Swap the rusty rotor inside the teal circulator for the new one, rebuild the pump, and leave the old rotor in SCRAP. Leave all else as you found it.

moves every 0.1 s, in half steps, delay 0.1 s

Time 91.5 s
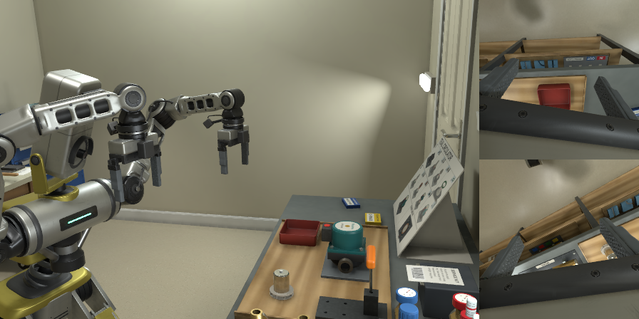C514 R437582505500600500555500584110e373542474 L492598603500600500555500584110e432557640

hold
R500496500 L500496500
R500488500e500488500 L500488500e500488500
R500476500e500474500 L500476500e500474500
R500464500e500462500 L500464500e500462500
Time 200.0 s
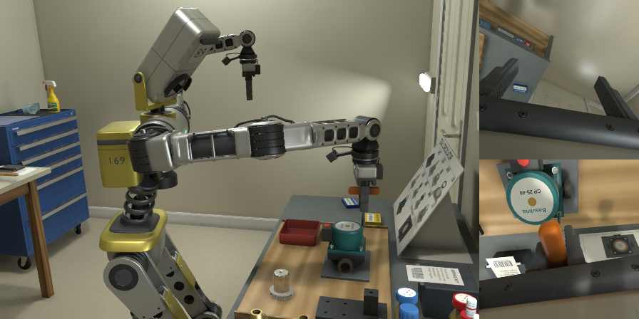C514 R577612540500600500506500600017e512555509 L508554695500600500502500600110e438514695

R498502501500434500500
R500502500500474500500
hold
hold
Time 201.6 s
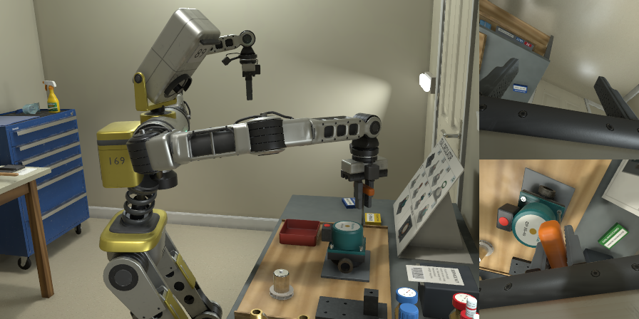C514 R576610540500600500598500520017e511552509 L508554695500600500502500600110e438514695

R500500500500604500500
R498500501499606498500
R498500501499606498500
R500498500500606500500
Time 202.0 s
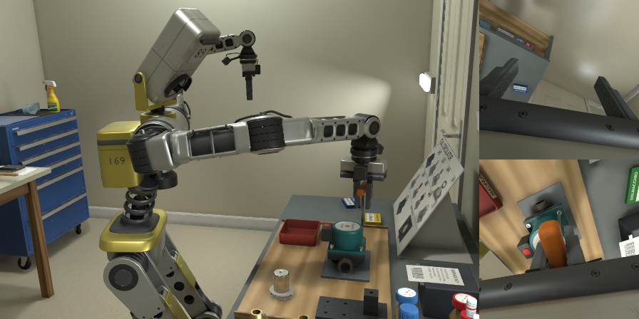C514 R576610540500600500584500446017e511552509 L508554695500600500502500600110e438514695

R499500503500606500500
R499500503500604500500
R498500501500604500500e499490503
R500500500500606500500
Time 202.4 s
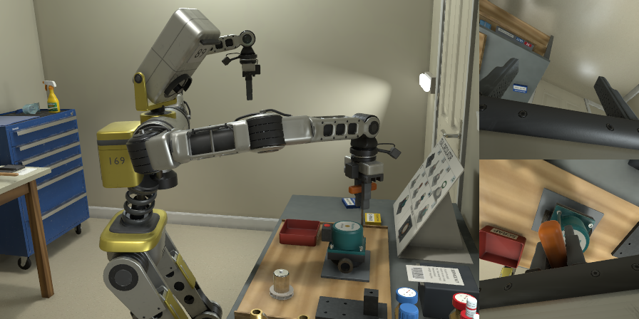C514 R576610540500600500522500403017e511551509 L508554695500600500502500600110e438514695

R501500502500606500500
R501500502500606500500
R501500502500606500500
R501500502500604500500
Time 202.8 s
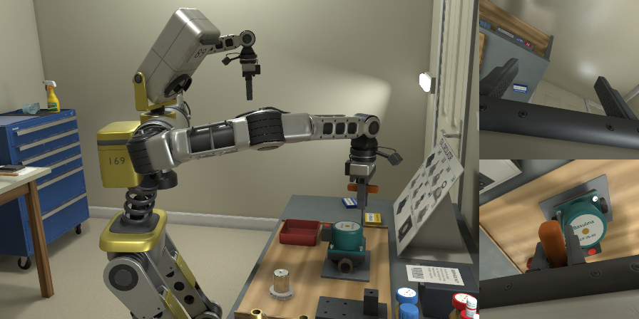C514 R576610541500600500447500415017e511549510 L508554695500600500502500600110e438514695

R502500499500604500500
R502498499500606500500
R501498502500606500500e500486509
R501500502498600501500
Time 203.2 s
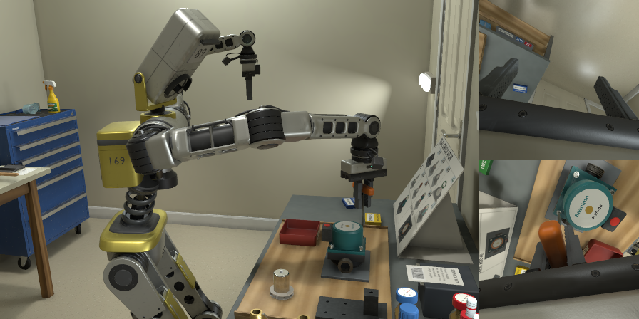C514 R576610541500600500403500476017e511548511 L508554695500600500502500600110e438514695

R502506499500578500500
R501514497500552500500
R499512498500526500500
hold
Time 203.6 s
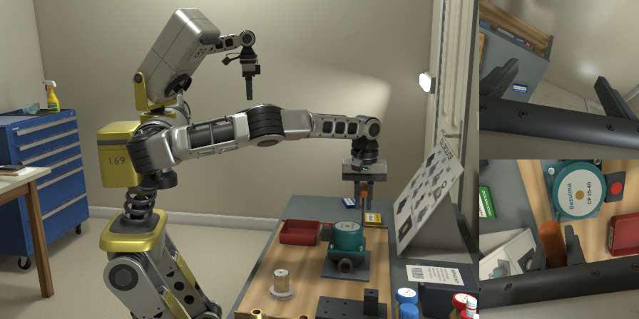C514 R577612541500600500403500524017e511547512 L508554695500600500502500600110e438514695

hold
hold
R500502500500456500500
R498502501500410500500
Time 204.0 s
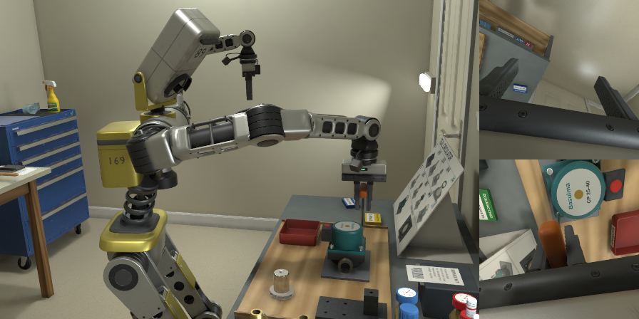C514 R577612541500600500403500524017e511547512 L508554695500600500502500600110e438514695

R498502501500390500500
R497502499500388500500
R499502498501388502500
R499502498501388502500
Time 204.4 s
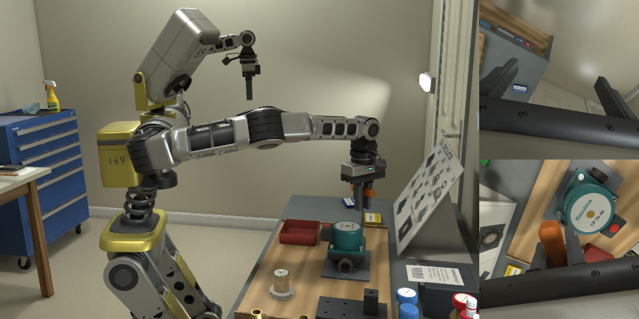C514 R576612541500600500415500448017e511549511 L508554695500600500502500600110e438514695

R499502498500388500500
R497502499500388500500
R499502498500388500500
R499502498500388500500
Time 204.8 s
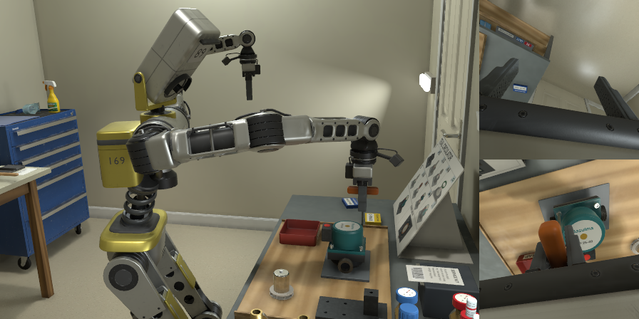C514 R576612540500600500480500402017e511550510 L508554695500600500502500600110e438514695

R499502498500390500500
R499502498500390500500
R500502500500388500500e503504501
R502502499500388500500
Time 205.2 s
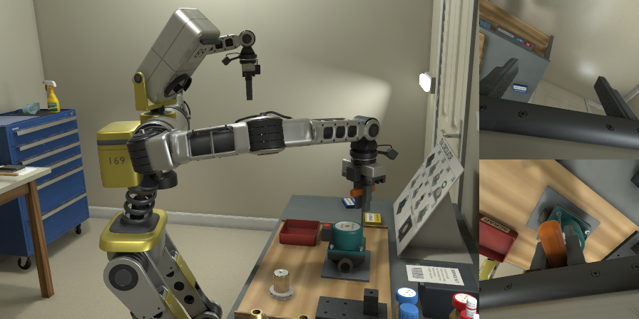C514 R576612540500600500558500418017e511552509 L508554695500600500502500600110e438514695

R502502499500388500500
R502502499500388500500
R502502499500388500500
R502502499500388500500
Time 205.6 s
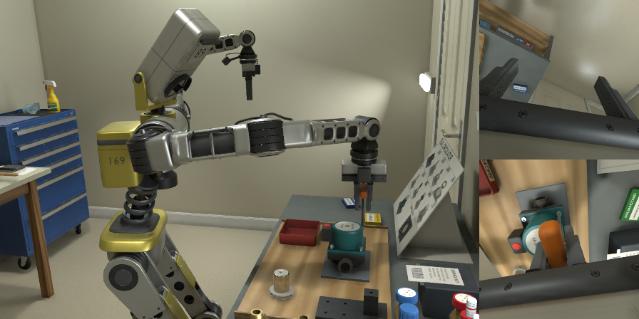C514 R576612540500600500599500487017e511553509 L508554695500600500502500600110e438514695

R502502499500388500500
R503502501500388500500
R501502502500390500500
R501502502500390500500e502500504
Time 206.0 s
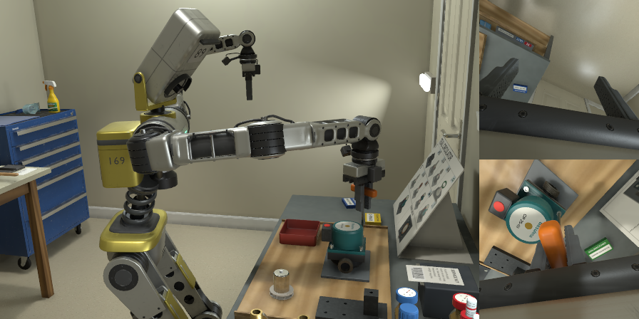C514 R577612540500600500577500564017e511554509 L508554695500600500502500600110e438514695

R501502502500388500500
R501502502500388500500
R501502502500388500500
R501502502500396500500
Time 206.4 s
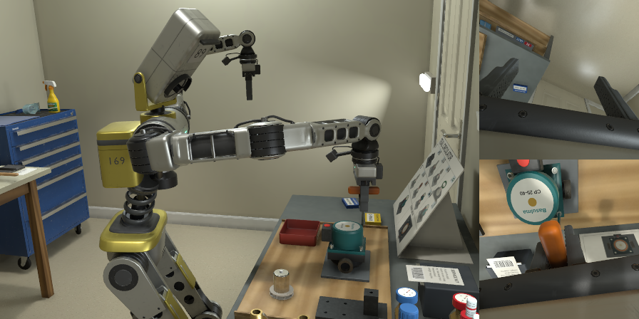C514 R577612540500600500507500600017e512555509 L508554695500600500502500600110e438514695

R501502502500434500500
hold
R500502500500496500500
hold
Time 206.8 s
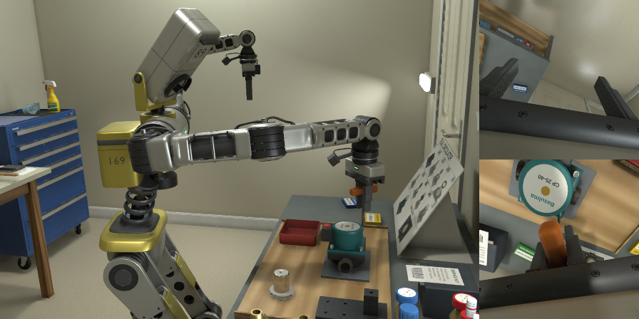C514 R577612540500600500468500595017e512556509 L508554695500600500502500600110e438514695

hold
R500494500
R501486502500506500500
R499484503500534500500
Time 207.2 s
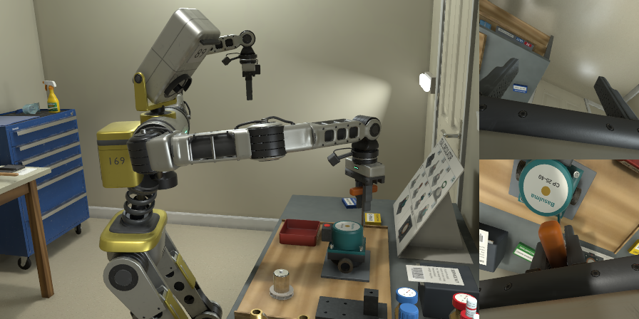C514 R577611540500600500467500595017e512555509 L508554695500600500502500600110e438514695

R496490506500568500500
R494494510500596500500
R493494512500610500500e498486501
R490494512500616500500e497484499
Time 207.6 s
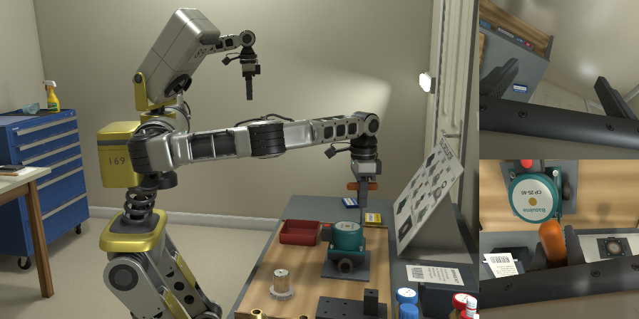C514 R576609541500600500510500599017e512554509 L508554695500600500502500600110e438514695

R488494512500618500500
R487496511500618500500
R486496512500618500500
R485498510500618500500
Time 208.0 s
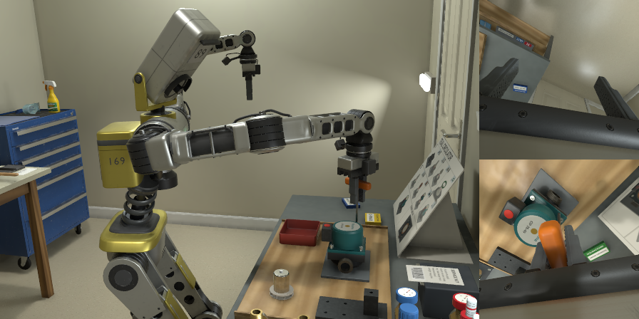C514 R573608544500600500588500548017e511551509 L508554695500600500502500600110e438514695

R485498510500618500500
R484498508500618500500
R483500506500618500500e493482490
R481500507500620500500
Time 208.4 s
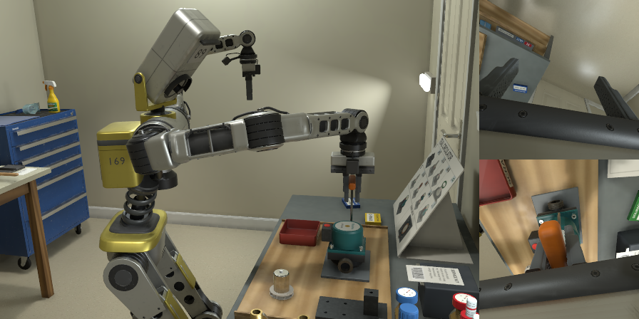C514 R570608546500600500594500465017e510549507 L508554695500600500502500600110e438514695

R481500507500620500500
R483500506500618500500
R484502503500618500500
R483502502500618500500
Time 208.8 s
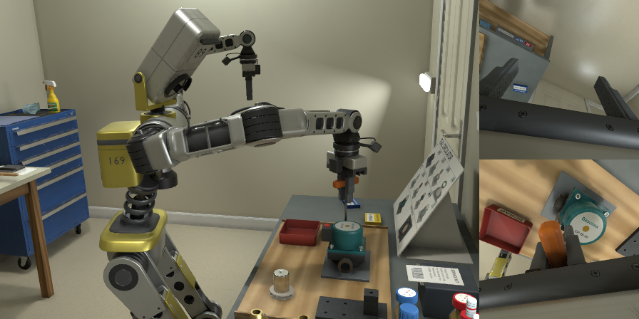C514 R566608548500600500533500406017e509546505 L508554695500600500502500600110e438514695

R483502502500618500500e491476495
R484502499500618500500e492476497
R484502499500618500500
R485504496500620500500
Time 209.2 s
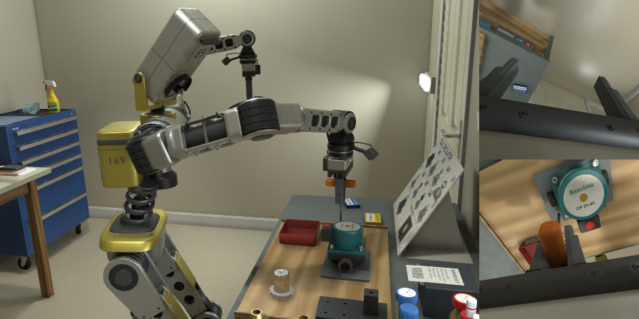C514 R563609548500600500450500414017e507542504 L508554695500600500502500600110e438514695

R487506495498620501500
R488506495501618502500
R488506495500614500500
R492504493500600500500
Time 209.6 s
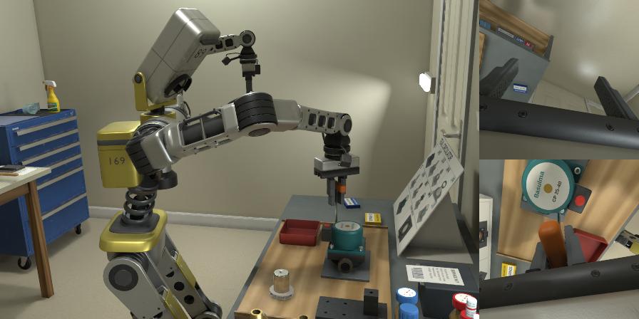C514 R560610547500600500402500483017e506539503 L508554695500600500502500600110e438514695

R496502497500578500500
R499502498500544500500
hold
R498500501500502500500
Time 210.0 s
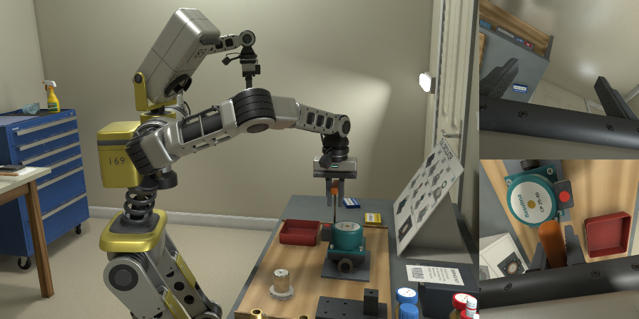C514 R559611546500600500404500529017e505537502 L508554695500600500502500600110e438514695

R500498500
hold
hold
R500506500
R500510500
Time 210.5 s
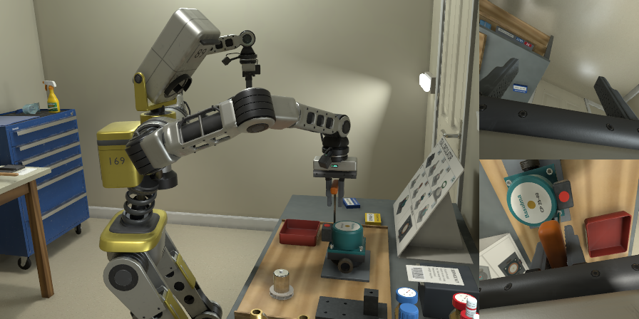C514 R559610546500600500404500529017e505537502 L508554695500600500502500600110e438514695

R500512500
R501512502
hold
hold
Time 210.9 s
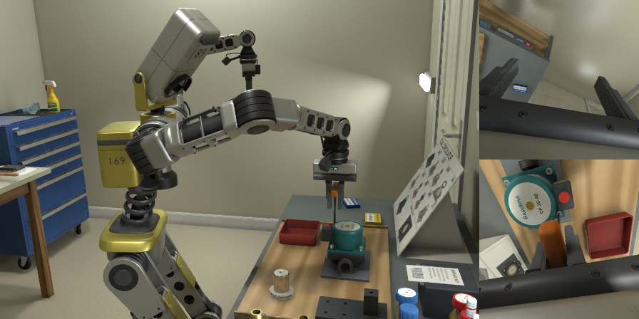C514 R559613546500600500404500529017e505538503 L508554695500600500502500600110e438514695

R500502500
hold
R500502500500494500500
R500502500500456500500e499500498
R498502501500416500500
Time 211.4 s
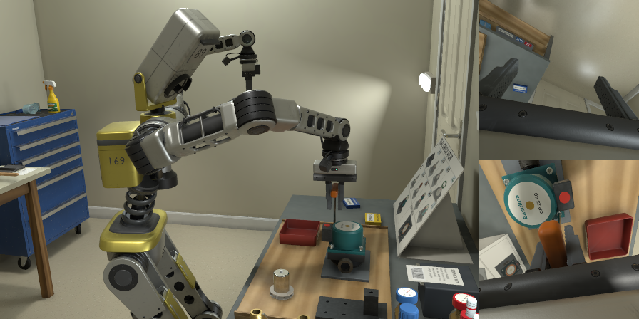C514 R559613546500600500404500528017e505538503 L508554695500600500502500600110e438514695

R497502499500396500500
R499502498500390500500
R499502498501390502500
R499502498500392500500
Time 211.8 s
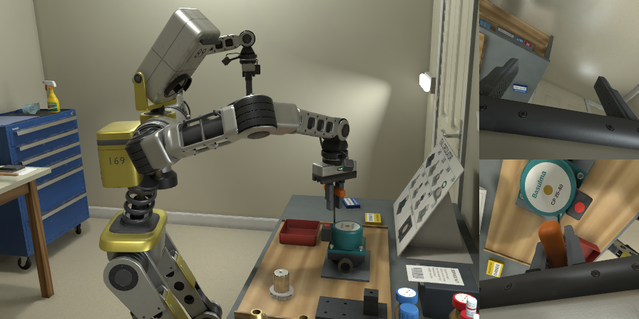C514 R559613546500600500413500450017e505540501 L508554695500600500502500600110e438514695

R499502498500392500500
R499502498500390500500
R499502498500390500500e502512495
R499502498500390500500
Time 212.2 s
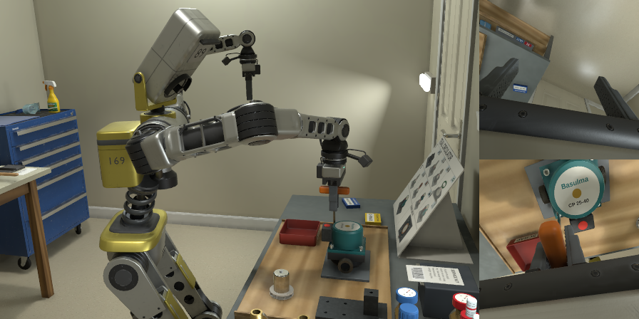C514 R558613546500600500465500406017e506543499 L508554695500600500502500600110e438514695

R499502498500392500500
R501502497500392500500
R501502497500390500500e500508496
R502502499500390500500
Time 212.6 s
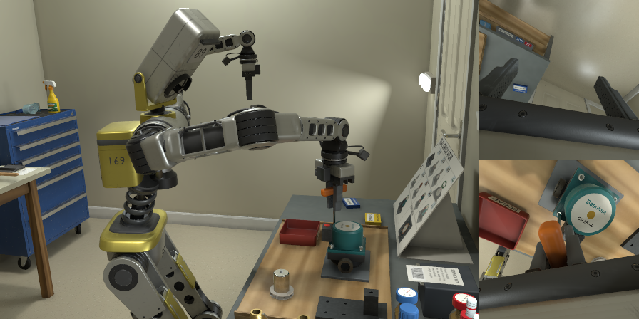C514 R558613546500600500552500415017e506546497 L508554695500600500502500600110e438514695

R502502499500392500500
R502502499500392500500
R502502499500390500500
R502502499500390500500
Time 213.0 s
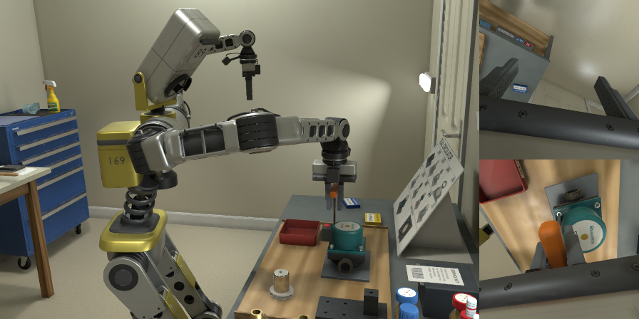C514 R559613545500600500598500478017e506548497 L508554695500600500502500600110e438514695

R502502499500392500500e503506501
R502502499500392500500
R502502499500390500500
R503502501500390500500
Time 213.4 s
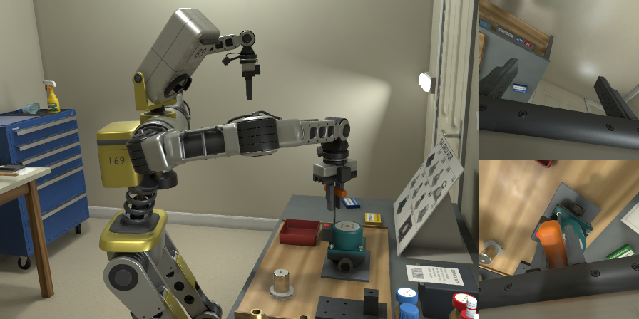C514 R559613545500600500589500546017e506550497 L508554695500600500502500600110e438514695

R503502501500392500500
R501502502500392500500
R501502502500390500500e501502502
R501502502500390500500
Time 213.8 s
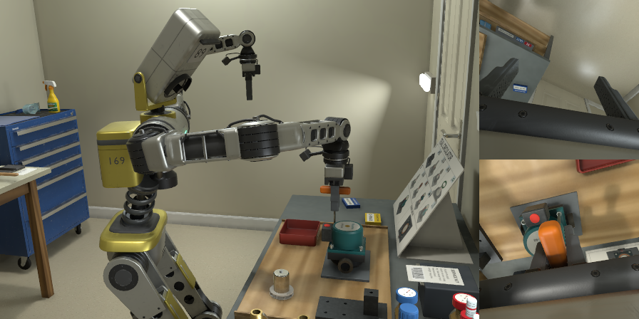C514 R559613546500600500519500598017e506552496 L508554695500600500502500600110e438514695

R501502502500390500500
R501502502500398500500
R500502500500436500500
R500502500500476500500
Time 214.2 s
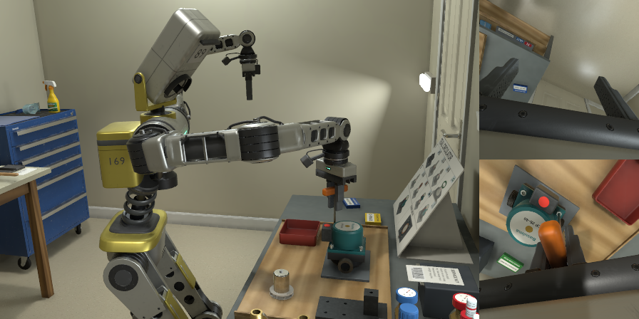C514 R559613546500600500447500585017e507553497 L508554695500600500502500600110e438514695

hold
hold
R500494500500516500500
R500488500500536500500
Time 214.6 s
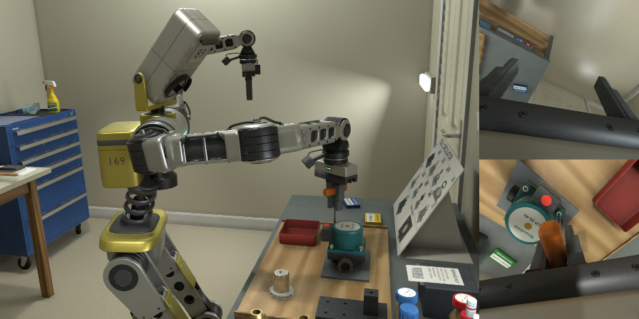C514 R559613546500600500444500583017e507553496 L508554695500600500502500600110e438514695

R500488500500566500500
R502494499500592500500e499486503
R501498497500602500500
R499500498500604500500
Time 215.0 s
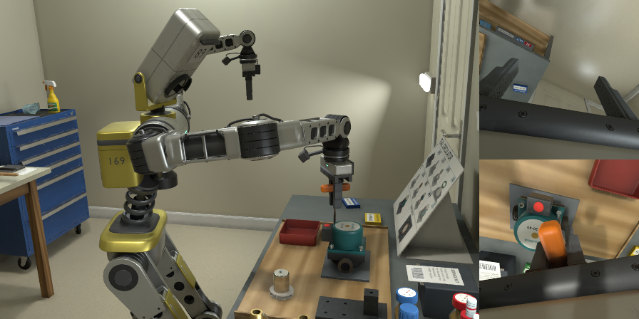C514 R559611546500600500485500599017e506552497 L508554695500600500502500600110e438514695

R499500498500606500500
R500500500500606500500
R500500500500604500500
R497500499500604500500e498488501
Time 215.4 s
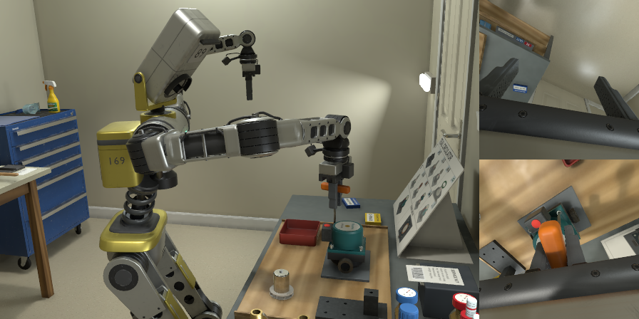C514 R559611545500600500558500582017e506550497 L508554695500600500502500600110e438514695

R497498499500606500500
R498498501500606500500
R498500501500606500500
R498500501500606500500
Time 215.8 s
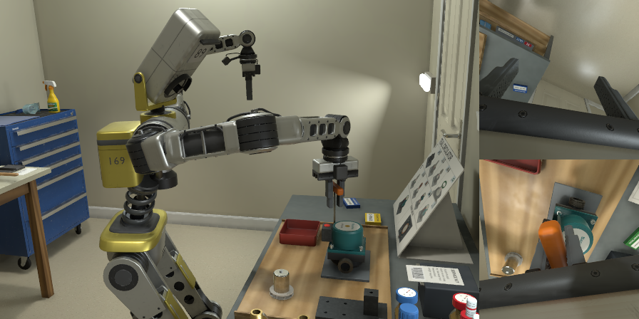C514 R559611545500600500600500508017e506548497 L508554695500600500502500600110e438514695

R498500501500606500500e497484504
R500500500500604500500
R500500500500604500500
R498500501500606500500
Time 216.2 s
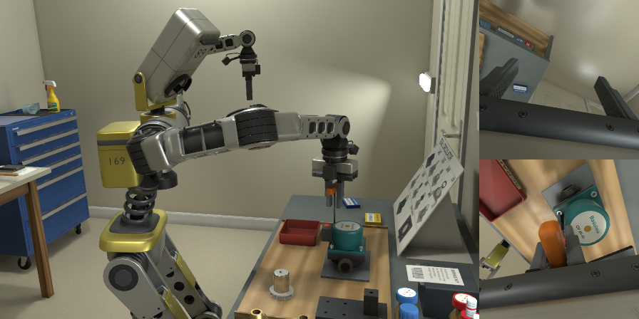C514 R558611545500600500577500437017e506546497 L508554695500600500502500600110e438514695

R499500503500606500500
R501498502498604501500
R501498502498604501500
R501500502500606500500e500484509
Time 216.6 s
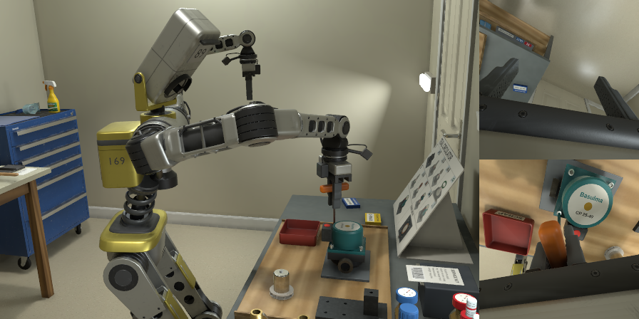C514 R558611546500600500511500401017e505544498 L508554695500600500502500600110e438514695

R500502500500606500500
R500500500499606498500
R501500502500606500500
R501498502500606500500
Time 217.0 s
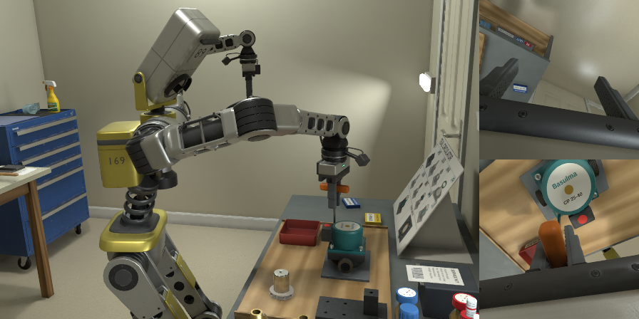C514 R558611546500600500438500422017e505541500 L508554695500600500502500600110e438514695

R503498501500604500500
R500502500500600500500e499482512
R500508500500578500500
R500512500500552500500
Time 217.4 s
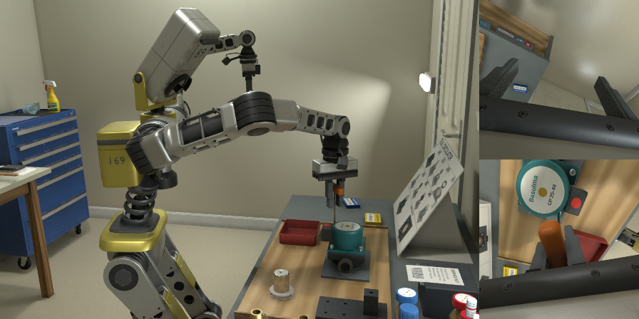C514 R559611546500600500401500484017e505538501 L508554695500600500502500600110e438514695

R500510500500526500500
hold
R500502500
hold
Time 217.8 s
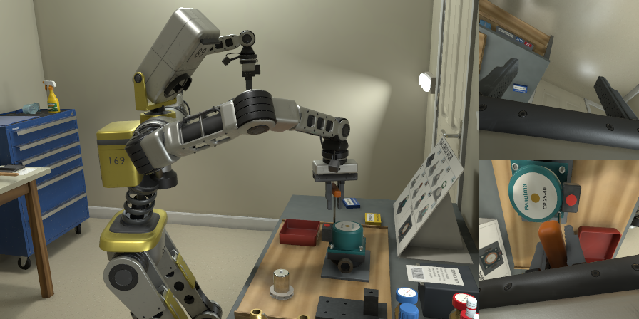C514 R559613546500600500400500501017e505538502 L508554695500600500502500600110e438513695

R500502500500492500500
R500502500500454500500
R500502500500414500500
R499502498500394500500
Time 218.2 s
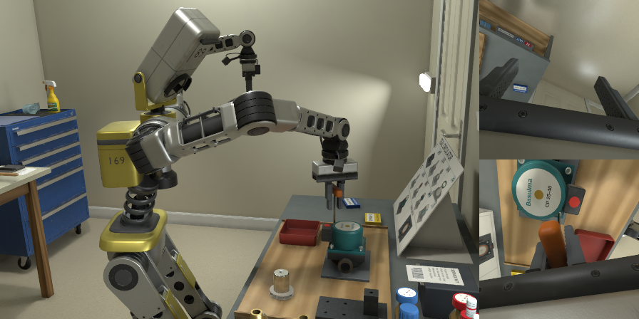C514 R559613546500600500402500478017e505538502 L508554695500600500502500600110e438513695

R499502498500388500500
R499502498500388500500
R499502498500388500500
R499502498500388500500
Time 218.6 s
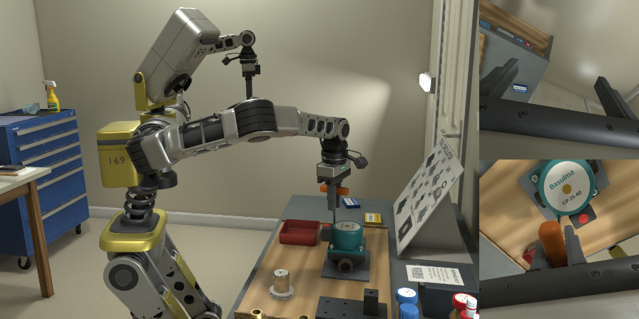C514 R558613546500600500448500414017e505542500 L508554695500600500502500600110e438514695

R499502498500388500500e500508496
R499502498500388500500
R499502498500388500500
R501502497501388502500
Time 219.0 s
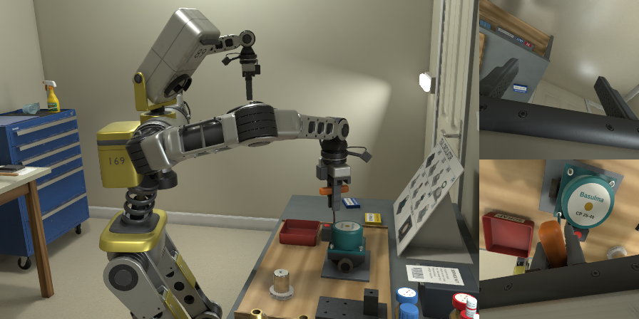C514 R558613546500600500528500404017e506544498 L508554695500600500502500600110e438514695

R502502499501388502500
R502502499500388500500
R500502500500388500500
R502502499500388500500e501508497
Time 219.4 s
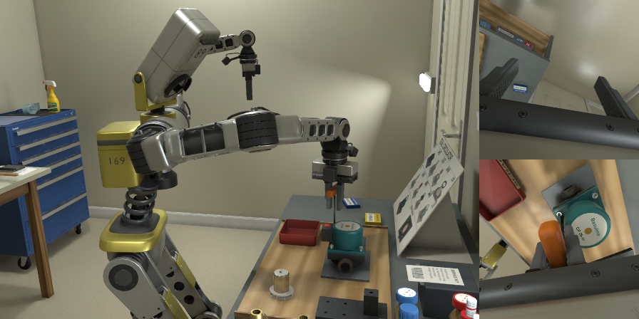C514 R558613545500600500589500455017e506547497 L508554695500600500502500600110e438514695

R502502499500390500500
R502502499500390500500
R502502499500388500500
R502502499501388502500
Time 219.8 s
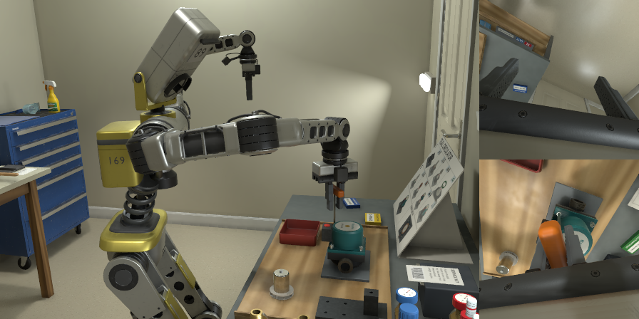C514 R559613545500600500597500524017e506549497 L508554695500600500502500600110e438513695

R502502499501388502500e501504502
R501502502500388500500
R501502502500388500500
R501502502500388500500
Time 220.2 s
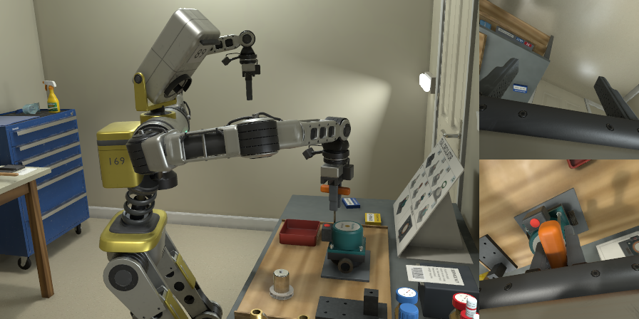C514 R559613545500600500539500592017e506551497 L508554695500600500502500600110e438514695

R501502502500388500500
R501502502500388500500
R500502500500396500500
R500502500500434500500e500498500
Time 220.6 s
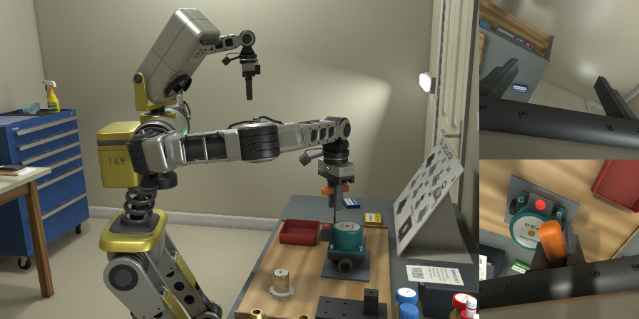C514 R559612546500600500460500592017e507553497 L508554695500600500502500600110e438514695

hold
hold
R500502500500500500500
hold
R500500500500504500500
